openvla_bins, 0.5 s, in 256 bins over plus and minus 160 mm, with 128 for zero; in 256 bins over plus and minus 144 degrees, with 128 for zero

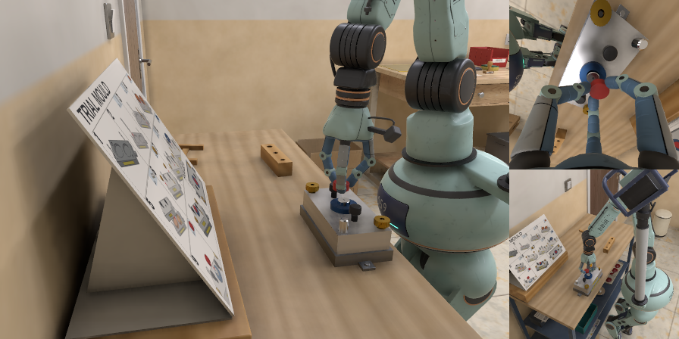R 170 23 812, -3 94 35, -98 4 -19, 22, tips 0 -13 144, 24 13 145, -15 7 144. Base. Camera 428, 0 -93 -36

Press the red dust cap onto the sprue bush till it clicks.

131 136 129 128 128 128 13 128 128 128 127 128 127 129 129 128 128 128 128
